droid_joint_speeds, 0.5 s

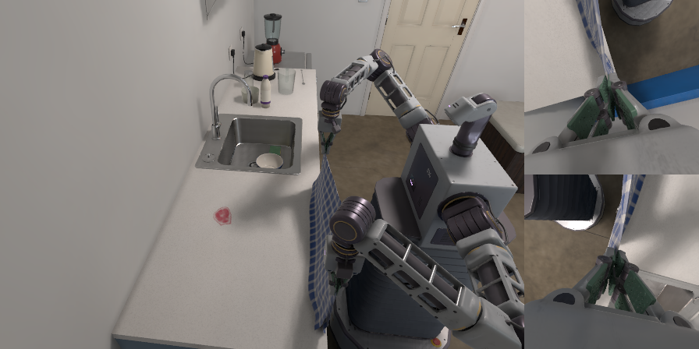R joints 136 45 -110 114 -55 91 -27, 438 -139 1137, -1 0 -100, 100 0 -1, 3. L joints 133 83 -106 110 -76 114 -62, 436 456 1136, 0 0 -100, -100 1 0, 3. Torso joints 282. Camera 566 908 1844, 9 -77 -64, -99 -11 0

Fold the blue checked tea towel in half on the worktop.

[0.04, 0.04, 0.03, 0.07, 0.04, 0.02, 0.05, 0.95, 0.02, 0.06, 0.04, 0.07, 0.03, 0.06, 0.03, 0.96, 0.000]
